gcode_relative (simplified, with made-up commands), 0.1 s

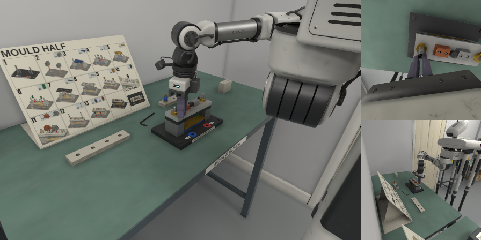R 546 -22 99, 1 1 -100, 42 -91 0, 9. Base. Camera 137 403 418, 60 -62 -51, -70 -71 4

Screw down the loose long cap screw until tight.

G91 G1 X0.3 Y1.8 Z0.0 A0.0 B0.0 C-12.8 S0.3
